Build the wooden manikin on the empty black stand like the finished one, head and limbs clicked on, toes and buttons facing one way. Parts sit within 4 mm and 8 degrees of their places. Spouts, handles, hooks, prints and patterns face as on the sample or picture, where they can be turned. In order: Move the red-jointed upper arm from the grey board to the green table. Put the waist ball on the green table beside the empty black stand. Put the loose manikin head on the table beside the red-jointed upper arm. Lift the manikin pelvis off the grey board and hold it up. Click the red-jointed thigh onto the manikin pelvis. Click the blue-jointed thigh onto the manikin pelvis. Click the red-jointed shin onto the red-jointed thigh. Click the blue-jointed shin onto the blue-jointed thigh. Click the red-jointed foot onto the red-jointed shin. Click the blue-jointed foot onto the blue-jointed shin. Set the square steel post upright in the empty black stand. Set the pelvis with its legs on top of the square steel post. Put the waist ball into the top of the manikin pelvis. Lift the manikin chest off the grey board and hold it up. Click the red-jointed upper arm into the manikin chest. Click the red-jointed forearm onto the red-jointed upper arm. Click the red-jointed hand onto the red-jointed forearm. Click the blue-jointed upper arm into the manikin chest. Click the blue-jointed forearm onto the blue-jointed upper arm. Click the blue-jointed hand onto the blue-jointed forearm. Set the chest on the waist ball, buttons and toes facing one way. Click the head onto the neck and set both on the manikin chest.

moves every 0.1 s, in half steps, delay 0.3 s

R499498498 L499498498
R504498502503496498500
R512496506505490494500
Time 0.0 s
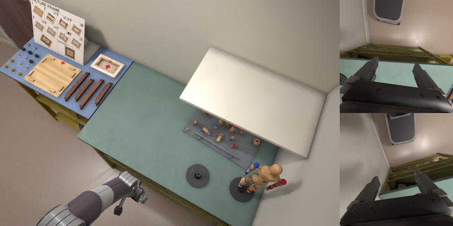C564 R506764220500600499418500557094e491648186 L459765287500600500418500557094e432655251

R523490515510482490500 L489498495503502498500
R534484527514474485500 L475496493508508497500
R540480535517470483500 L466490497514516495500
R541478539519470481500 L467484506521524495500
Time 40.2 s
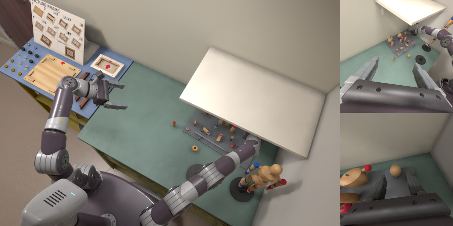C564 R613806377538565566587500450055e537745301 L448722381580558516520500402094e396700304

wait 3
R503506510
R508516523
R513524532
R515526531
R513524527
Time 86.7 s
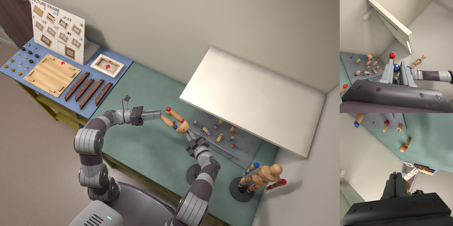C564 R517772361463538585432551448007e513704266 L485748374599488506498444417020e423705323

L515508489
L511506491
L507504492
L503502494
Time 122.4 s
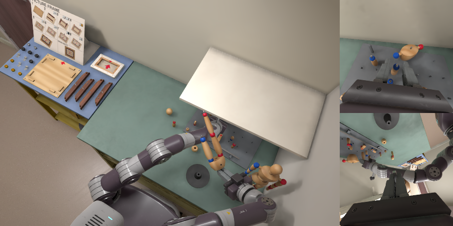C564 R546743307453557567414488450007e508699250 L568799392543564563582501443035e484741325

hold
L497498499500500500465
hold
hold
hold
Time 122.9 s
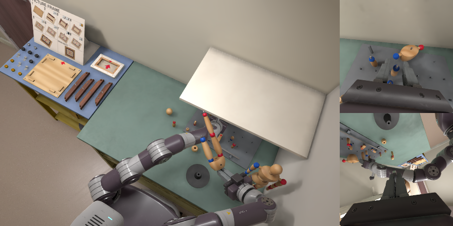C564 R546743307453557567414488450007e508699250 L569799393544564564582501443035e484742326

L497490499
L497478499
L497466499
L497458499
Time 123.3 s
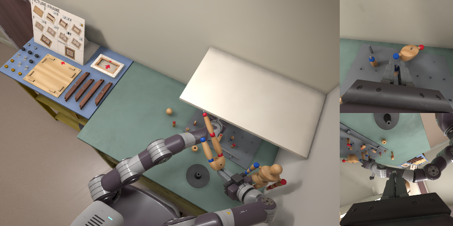C564 R546743307453557567414488450007e508699249 L569799393543564563582501443016e484742326

L497460499
L497468499
L497478499
hold
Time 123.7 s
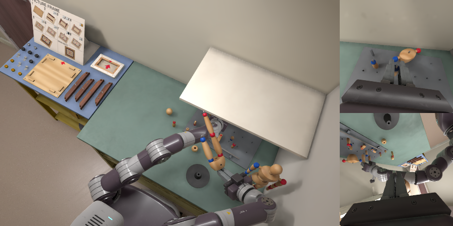C564 R546743307453557567414488450007e508699250 L569792393544564563582501443015e484740325

hold
hold
L497476499499500498500
L496454500500502496500
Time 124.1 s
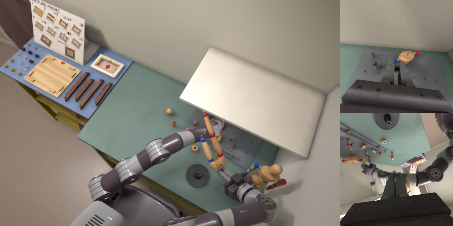C564 R546743307453557567414488450007e508699250 L569789393543564563582501443015e483739325

L493440511504510486500
L489442520505518476500
L486454524506522471500
L485470518506526471500
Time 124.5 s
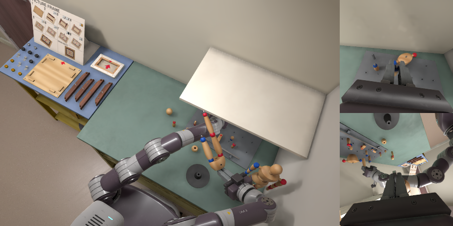C564 R546743307453557567414488450007e508699250 L569783393546563563581499442015e482737325

L485486506506528474500
L485488497501530474500
L481494483498530476500
L477496472493532476500
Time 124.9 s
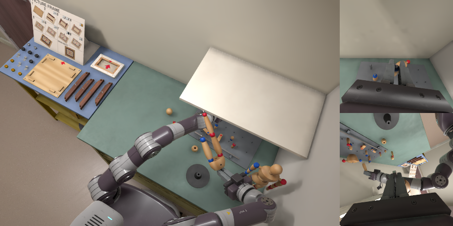C564 R546743307453557567414488450007e508699250 L566775398569547555567486427015e472727329

L472496463492532477500
L469494458490532478500
L467492454486530480500
L464488449484530479500
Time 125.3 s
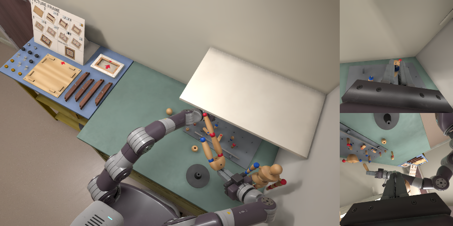C564 R546743307453557567414488450007e508699250 L563774394584536539550475417015e466724331

L459484445482530480500
L458482443480532481500
L455478443478532482500
R497500499 L453474442479530484500
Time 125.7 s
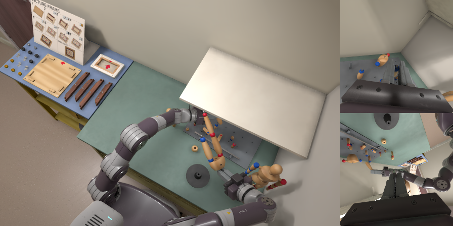C564 R546743307453557567414488450007e508699250 L556772385595526518527461412015e460721333

R500518496498502504500 L448468442478528485500
R501544490494504506500 L447466440478528485500
R501574486490506510500 L446462441476530486500
R500598479485506513500 L442456443476530486500
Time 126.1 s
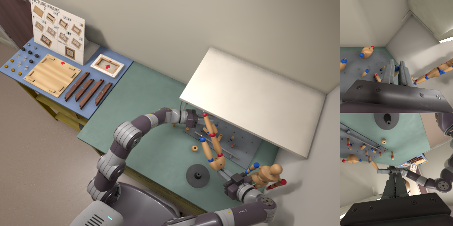C564 R546744307453557567414488450007e508699250 L547768373599515494503447415015e455718334

R491608473481504515500 L439452443475530489500
R483608471482504513500 L437446442475530489500
R476596470484502512500 L434438441476530491500
R472580472485500511500 L434432441476530495500
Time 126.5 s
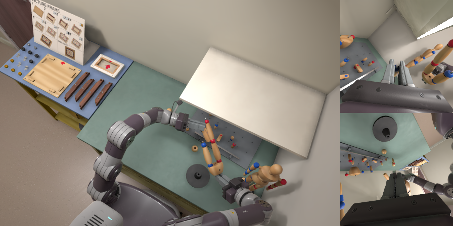C564 R546764303450560563414474456007e514700251 L533758360596501471479433429015e447714333

R478554478491500508500 L443432445480528498500
R485532486493500504500 L458438450486524499500
R492514493 L478460462494514501500
L496482472498508501500
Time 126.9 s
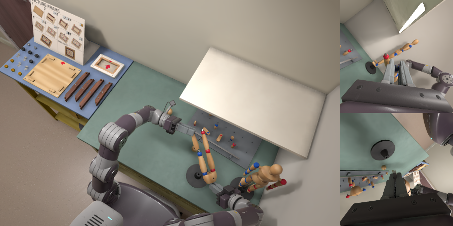C564 R541780298446562557416464459007e519702252 L522747349589492455465424445015e442710330

L503496485
R499496498
L500498500
hold
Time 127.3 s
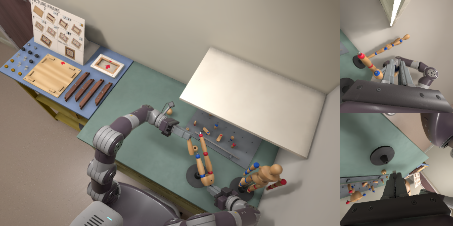C564 R540783297445563556416462460007e521702252 L518740342584490447461422452015e439707325

hold
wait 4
R499498498
hold
hold
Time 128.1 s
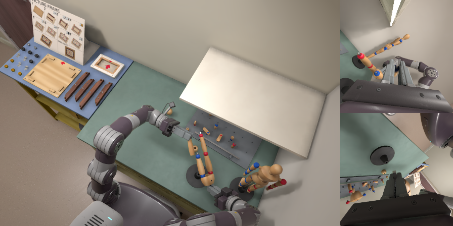C564 R540783297445563556416462460007e521702252 L519741342584490447461422452015e440707325

hold
L503514510
L510530522
R500498500 L516542532497500499500
L518546536
L517540529497498499500
L512530521
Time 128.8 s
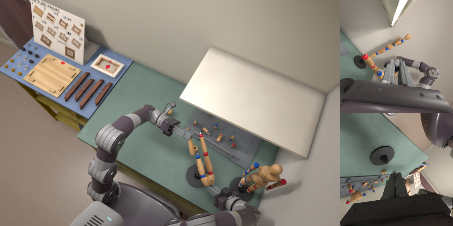C564 R540783297445563556416462460007e521702252 L520744344584490447460422452015e442709328

L506516506
L502508492
L503504482
L502506480
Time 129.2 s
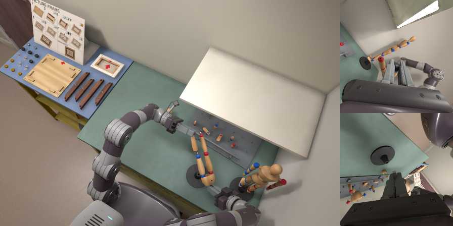C564 R540783297445563556416462460007e521702252 L524752350584488448460421453015e446715336

L502506483
L502504487
hold
L501502490
